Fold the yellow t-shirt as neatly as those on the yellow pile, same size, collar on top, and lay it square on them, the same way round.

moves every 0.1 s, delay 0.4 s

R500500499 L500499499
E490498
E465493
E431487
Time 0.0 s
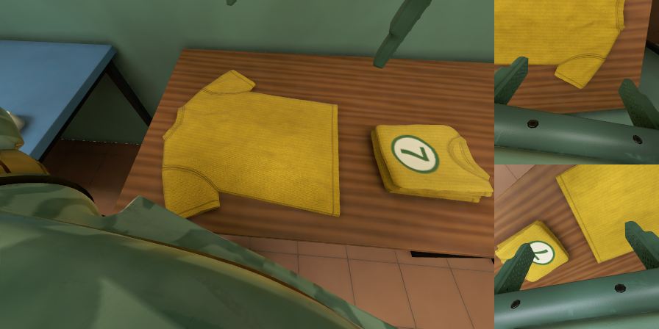C563 R547531287500600499409500542110e602490242 L480536348501600500409501542110e416501319 E525563

E399481
E382478
E384478
E405482
E440489
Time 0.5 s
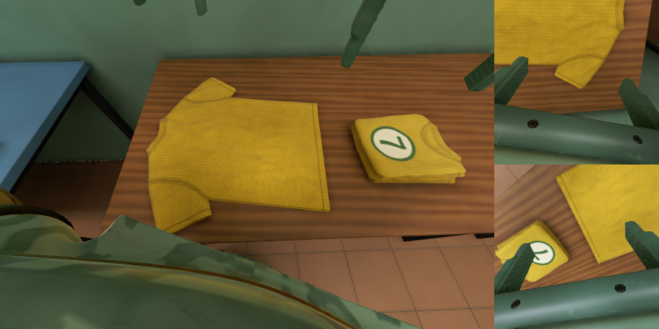C562 R541532292500600499405500531110e600490254 L467536345501600500405501532110e407501309 E518561

hold
hold
hold
hold
hold
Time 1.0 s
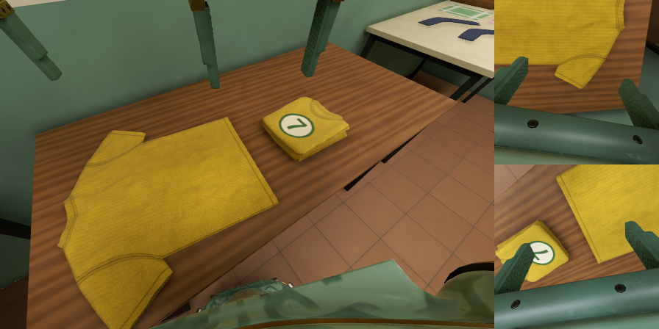C556 R503534304501600500403500476110e574492303 L413538309501600500403501477110e381503247 E486555

hold
R498504504500503500496 L498504502500503500497
R496509509500506500491 L496509505500506500492
R494513513500508500500 L495513508500508500500
R493514515500509500494 L494514510500509500494
R493517516500511500500 L494516510500510500500
R493519518501512500493 L494518511500512500493
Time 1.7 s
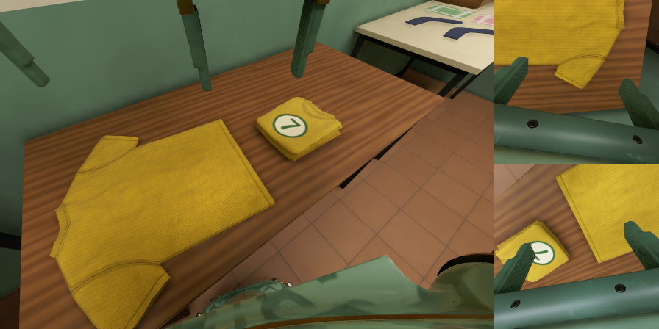C556 R502534304501600500403500475108e572492305 L411538307501600500403501475110e380503245 E485555

R491521520501513501500 L492520513500513500500
R490522521500514501491 L491521514501514501492
R490524523500515500500 L491522514501515501500
R490525524500515500492 L491523515500515500492
R490525525501515500500 L491524515500515500500
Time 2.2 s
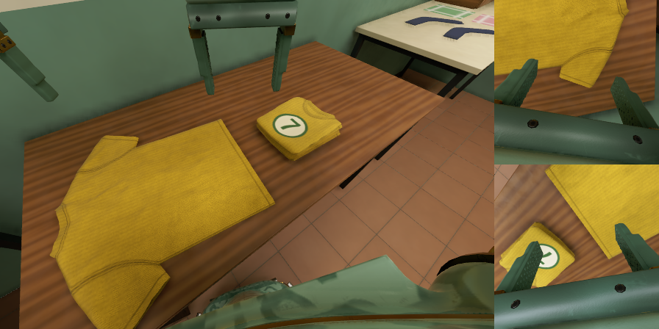C556 R498543313501600500400501494088e569497308 L408547313501600499400501494089e379510249 E485555

R489526525501516501491 L491524516500516500491
R489527526501517501500 L491525516500517500500
R489527526500517500491 L490526516500517500492
R489527527500517500500 L489526517501517501500
R488527526501517501491 L490525517501517501492
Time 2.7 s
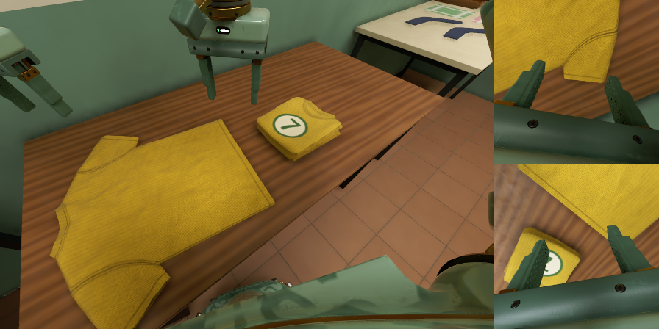C556 R493556325501600499402501520071e563505313 L403559321501600500402501521073e379520254 E485555

R489527526501517501500 L490525516500517500500
R489527526500517500492 L491525516500517500492
R489526525500516500500 L490524516501516500500
R489525524501515500500 L491523515501515501500
R490524523501515501500 L491522514501515501500
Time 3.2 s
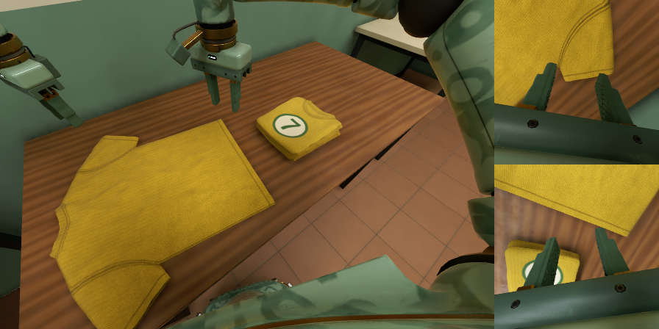C556 R487571339500600499413501550044e555514317 L397573330500600500413501550048e381531261 E485555

R490523522501514501500 L492520514500514500500
R491521521501513500500 L492519514500513500500
R492519519501512500500 L493518512501513501500
R492517517501511501500 L494516511501512501500
R493515515501510501500 L494514509500510500500
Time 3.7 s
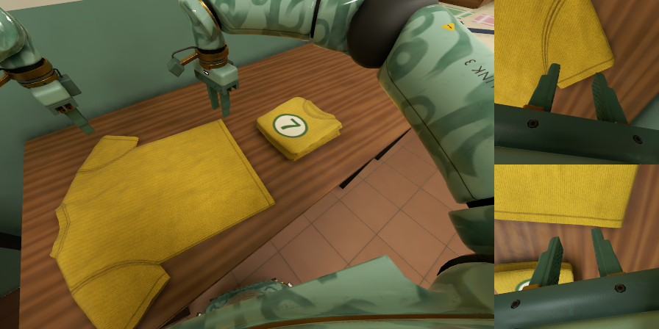C556 R481583351501600499429501571036e544525318 L393585338500600500429500571040e386540267 E485555

R494513513500509500500 L495512509500508500500
R495511511500507500500 L496510507501507500500
R497506506501504500500 L498505504
hold
L501498500500500501500
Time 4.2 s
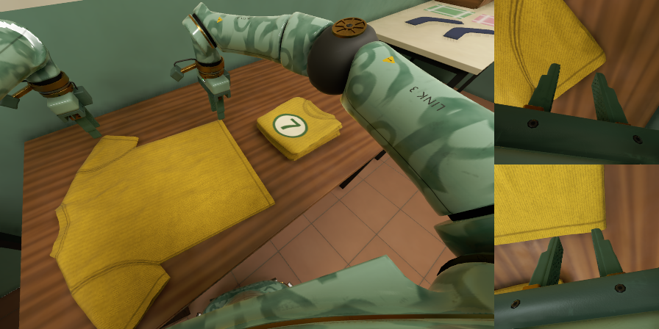C556 R477595363500600500449500586036e532534316 L388596345501600499449501586040e394545273 E485555

hold
L500499499
hold
hold
hold
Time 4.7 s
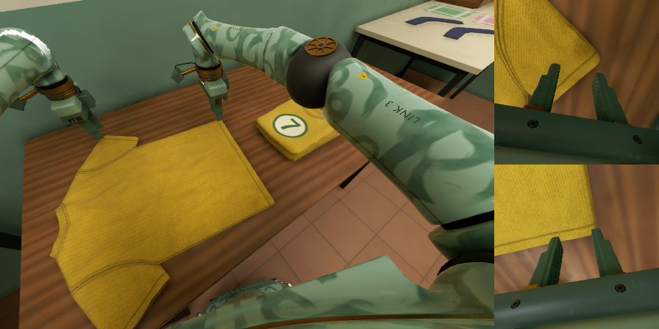C556 R475598366500600500455500589036e526537314 L387599347501600500455500589040e397546276 E485555

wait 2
R501498499
hold
L501498499
hold
L500499499
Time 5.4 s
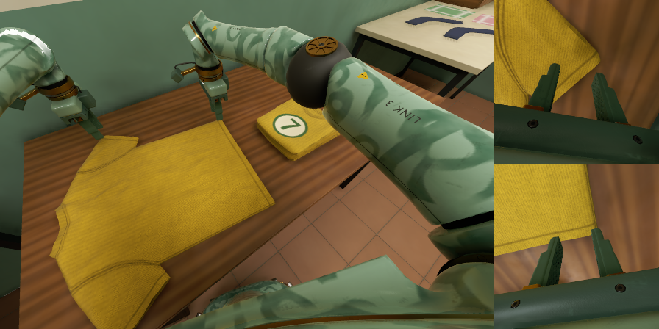C556 R475598366500600500455500589036e526537314 L387598347500600500455500589040e397546275 E485555

E509501
E532505
E564511
E590516
E598517
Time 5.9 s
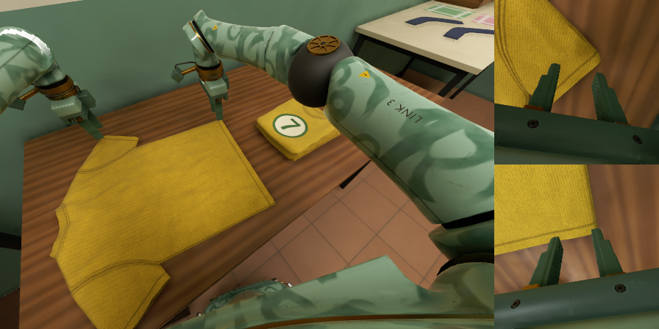C556 R476598366500600500455500589036e526537314 L388598347500600500455500589040e397546275 E485555

E584514
E554509
hold
hold
hold
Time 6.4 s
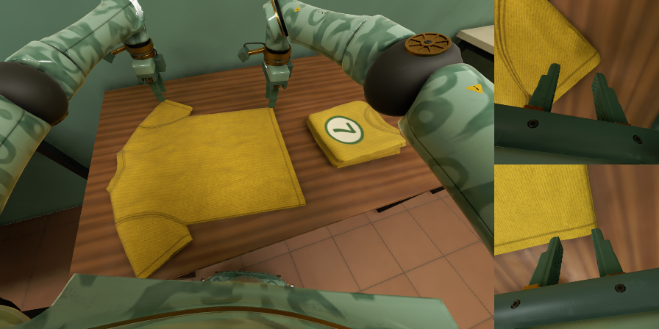C559 R525597366500600500490500599036e554536300 L437597380500600500490500599040e419545310 E506559

hold
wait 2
R500500500
R501502500 L500501500
R501504500 L500504500
R502505500 L501505499
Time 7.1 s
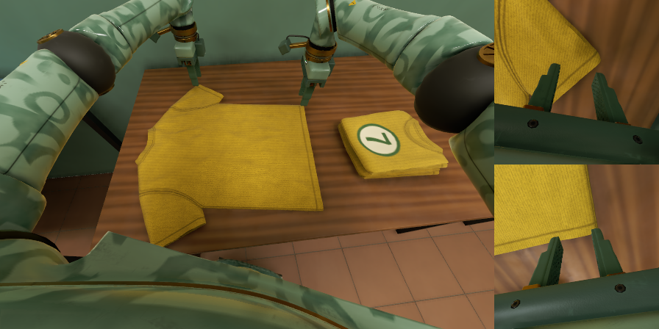C561 R543596361500600500504500600036e563535292 L457597388500600500504500600040e431544321 E514560

R501505500 L501504499
R501505500 L500504500
R501505501 L500505500
R502505501 L500505500
R501505501 L500504499
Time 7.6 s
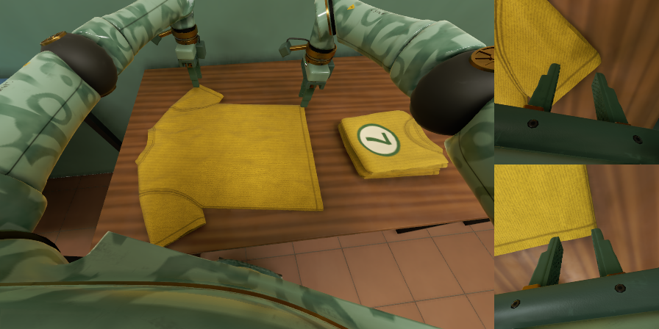C561 R544598362500600500504500600036e562536292 L458598388500600500504500600040e431545321 E514560

R501504501 L500504499
R501505500 L500505500
R501505500 L500505500
R500505499 L501504499
R499505499 L500504499
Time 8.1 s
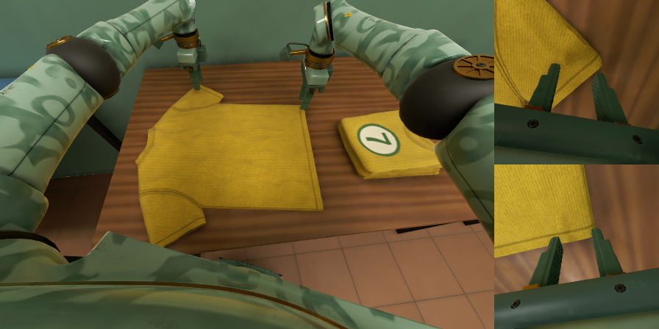C561 R545601362500600500504500600036e561539292 L458601388500600500504500600040e432546320 E514560

R500505499 L500505499
R500505500 L500506500
R500505500 L500505500
R500505499 L500505499
R500505499 L500505499
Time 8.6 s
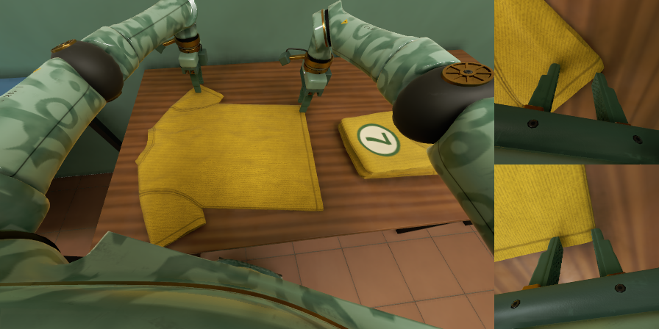C561 R545604363500600500504500600036e560540292 L458604388500600500504500600040e432548320 E514560

R500505500 L500505499
R499505500 L500505499
R500498499 L500499499
hold
L500500500
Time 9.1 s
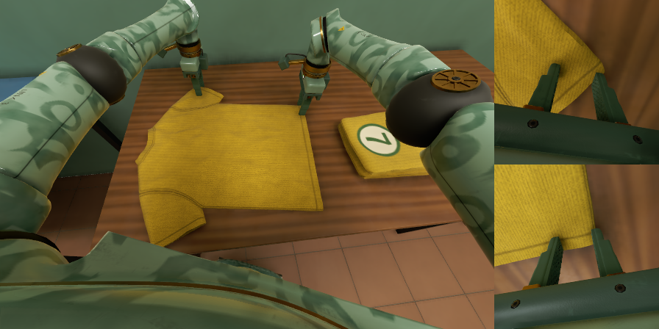C561 R545607363500600500504500600036e558542292 L458607388500600500504500600040e433549320 E514560

hold
hold
hold
hold
R500501500 L500501499
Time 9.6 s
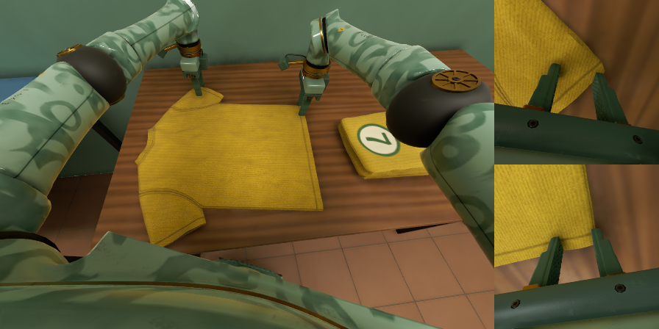C561 R545607362500600500504500600036e559543292 L458607388500600500504500600040e433549320 E514560

R500502500
R499503500499500500500 L500502500
R500503500
R499503499
hold
R500503500 L500503499
R500503500500500501495 L499503499500500500494
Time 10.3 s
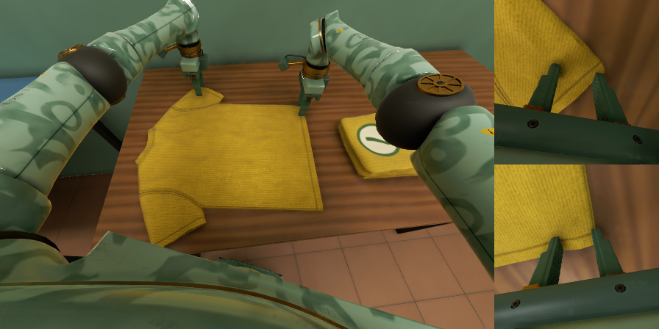C561 R545608363500600500504500600036e555544292 L458607388500600500504500600040e433549320 E514560

R500503499
R500503499500500500497 L500502498500500500490
R500503498 L500503497500500500490
R500502498501500500496 L499503497500500500490
R500503498 L499503497499500500497
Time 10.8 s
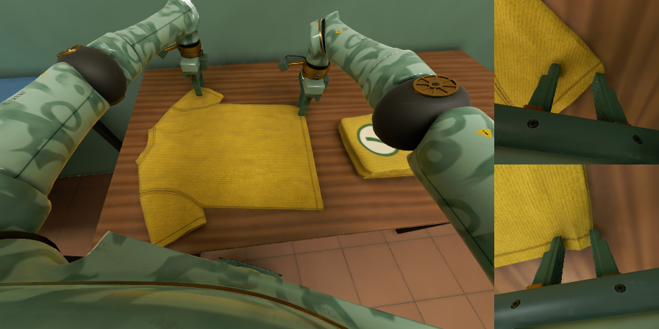C561 R545608363500600499504501600031e555544292 L458607389500600500504500600040e433549321 E514560

R500503498500500500496 L500503497499500500491
R500503497 L500503497
R500502498500500500497 L499503497500500500497
R500502497 L499503496
R500503498500500500496 L499503496500500500497
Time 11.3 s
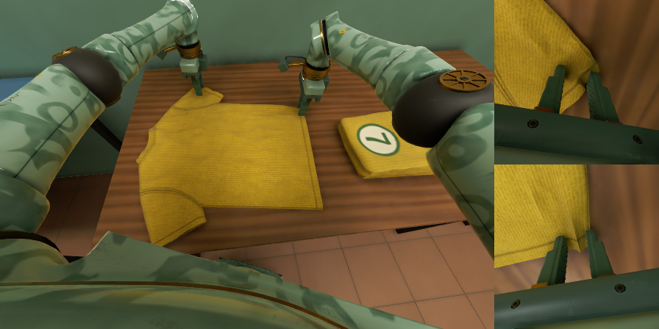C561 R545608362500600500504500600024e561543292 L458607388500600501504499600027e430550320 E514560

R500503497
R500502498500500500497 L500503497499500500495
R500502498 L500503497
R500503498500500501497 L499503497500500500497
R500503497 L499503497
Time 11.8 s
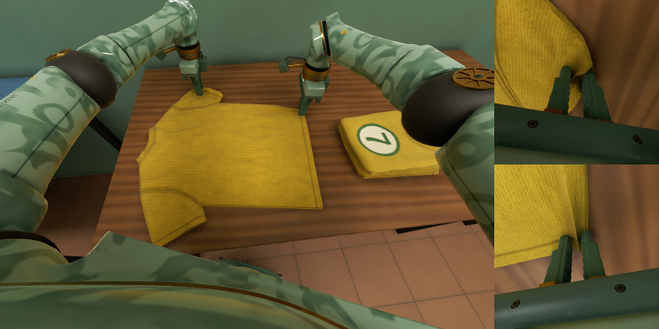C561 R545608361500600500504500600013e564542292 L458607386500600501504499600015e428551320 E514560

R500503497500500500497 L499503497499500500497
R500503497 L499503497
R500503497 L500503497
hold
hold
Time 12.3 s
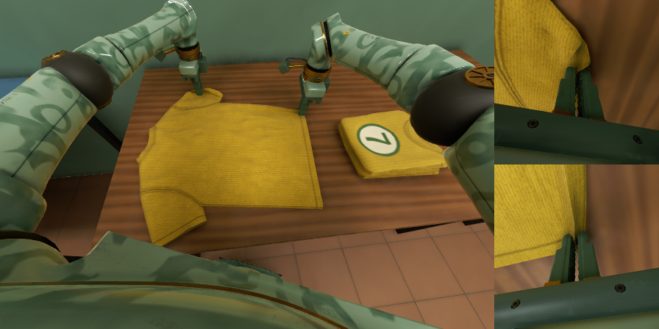C561 R545608360499600500504500600004e566541292 L458607385501600501504499600002e426551319 E514560

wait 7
R499500499 L500497498501499501500
R499497498501500500500 L500491498
R499495498502500500500 L499486498501500500500
R500493498503501500500 L500482496502500500500
R500493498504501500500 L500481495503500500500
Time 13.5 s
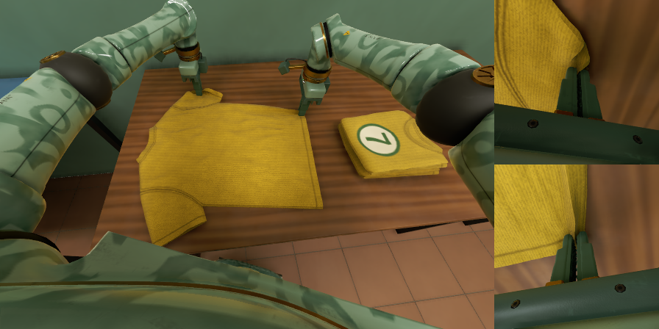C561 R545608359500600500503500600004e568541291 L458607384501600500504500600002e425551319 E514560

R500493498504500500500 L499480494503500500500
R501493497504500500500 L500479491
R500493496505500500500 L500478488502500500500
R500492495505500500500 L500478486503500500500
R500492495505500500500 L500478484503500499500
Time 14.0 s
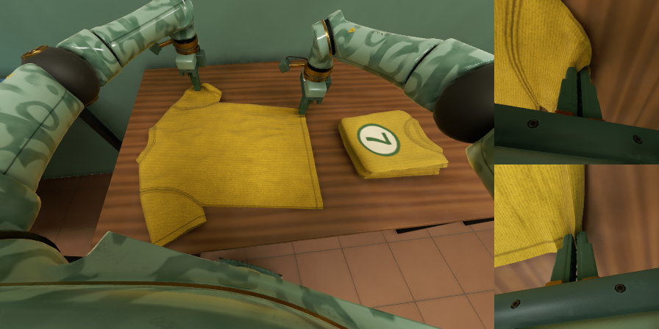C561 R544606358500600503504497600004e573538290 L458601383500600503503497600002e420548318 E514560

R500493494505500500500 L499480481503500499500
R500494493505500500500 L499482479503500500500
R500495493505500499500 L499484477503500500500
R500495492504500499500 L500486475503500500500
R499496492504500500500 L499489475503500500500
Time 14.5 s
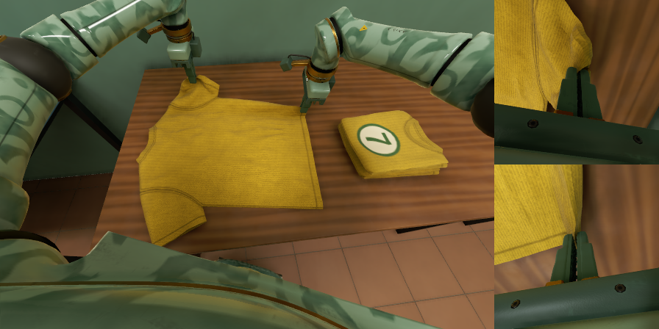C561 R544602356500599513504487599004e581535288 L458589376500600509504491600002e412544316 E514560

R500497492505500500500 L500490475502500500500
R500498492505500500500 L500493475502500500500
R500498492504500500500 L499495477502500500500
R499498493503500500500 L499497479502500499500
R500499494503500500500 L500498480502500499500
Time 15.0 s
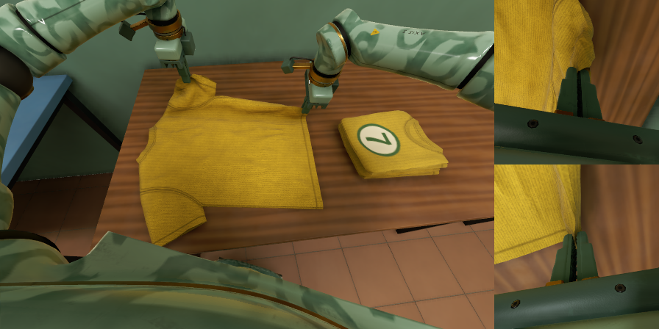C561 R544600353501598520504480598004e588533285 L457581366500599515504485599002e401540311 E514560

R500499495503500500500 L500499483
R500499496503500500500 L500500487501500500500
R500500497 L500500493
L500500497
hold
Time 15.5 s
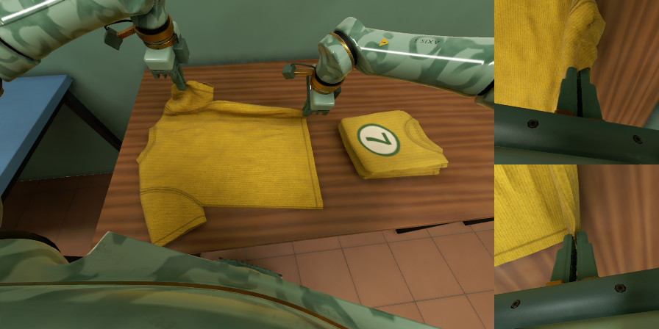C561 R544599349501596528504472596004e593532283 L457579353501598520503480598002e394539307 E514560

R500499500
hold
hold
R500500498501500499500 L500500495501500500500
R500500496503500499500 L499500490502500500500
R500500495504500500500 L499501486502500500500
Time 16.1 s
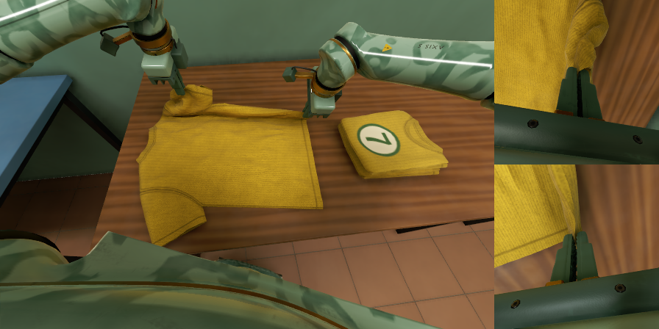C561 R544599348501595530504470595004e595532282 L457579349501598521503479598002e392538306 E514560

R500500495504500500500 L499502484502500500500
R499501495504500500500 L500504482502500500500
R499501495504500500500 L499506480502500500500
R500501494505500500500 L499507479502500500500
R501501494505500499500 L499509478503500500500
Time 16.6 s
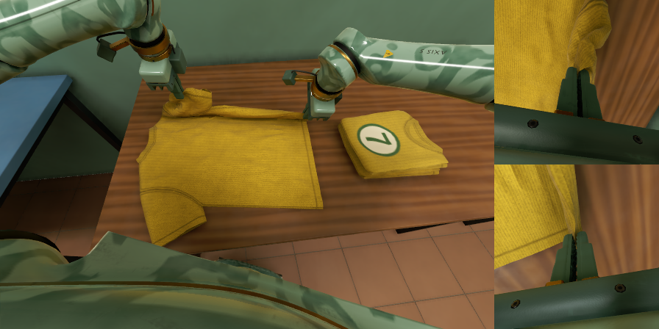C561 R544599347501594534504466594004e596532281 L456579345501597523503477597002e391538304 E514560

R500502494505500499500 L500512479503500500500
R500502494505500500500 L500514480503500500500
R500503494506500500500 L500515481502501500500
R500503494506500500500 L500516482502501500500
R499504495506500500500 L499517484503500500500
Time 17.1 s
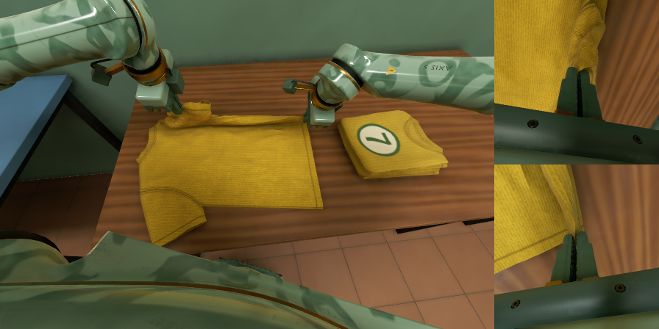C561 R544600344502591542503458591004e599533279 L456583334501596528503472596002e386539301 E514560

R500504495505500500500 L499517486503500499500
R500503496505500500500 L499517489503500500500
R500503496505500500500 L500517491503500500500
R500503497504500499500 L500516493
R500503497504500499500 L500514494502500500500
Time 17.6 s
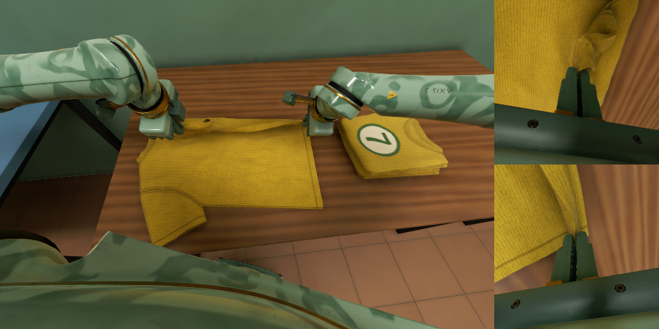C561 R544602341502586551503449586004e602534278 L456592325501595533504467594002e384543298 E514560

R500502498503500500500 L499512496502500500500
R500502498503500500500 L500510497502500500500
R500501499 L500506498
hold
hold
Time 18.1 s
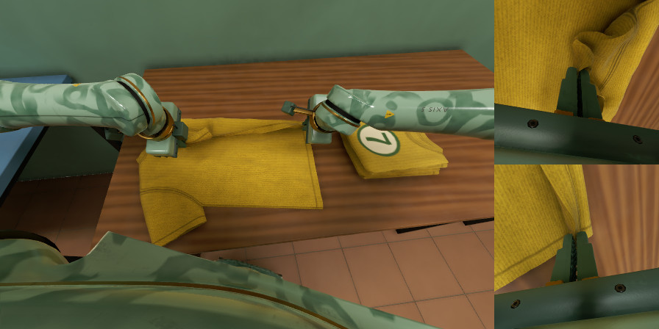C561 R544604340502582557503443582004e604536277 L456601322501593537503463593002e383548296 E514560

hold
hold
L500499500
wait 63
R500499498497500500510 L500500498498500500510
R500499497495500500511 L500500497496500500513
R500499497494500500500 L500500496495500500500
R500499496493500501503 L500500495495500500504
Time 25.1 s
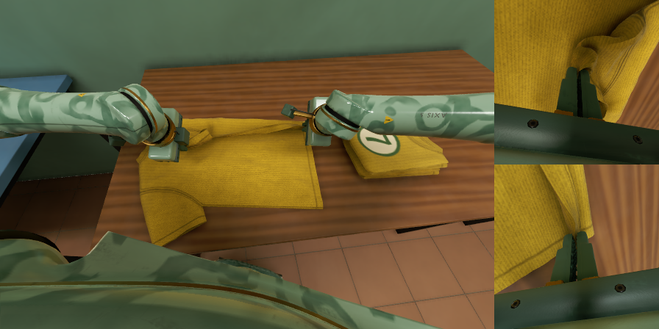C561 R544604339502581559503441581004e604537276 L456603321501593538503462593002e383549295 E514560

R500499496493500501500 L499500496496500500500
R500499496493500500503 L499500496496500500503
R499499496494500500500 L500500496495500500500
R499499497494500501503 L500500496495500500504
R500499496493500501500 L500500496495500500500
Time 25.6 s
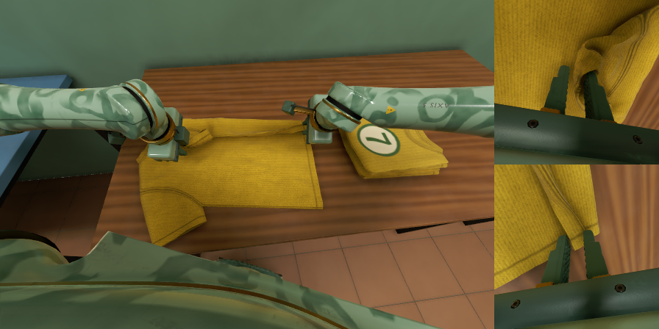C561 R544604338502586551503449586018e603536277 L456603320501595531503469595019e383549296 E514560

R500499496494500500500 L500500496495500500500
R500499497496500500500 L500500497
hold
hold
hold
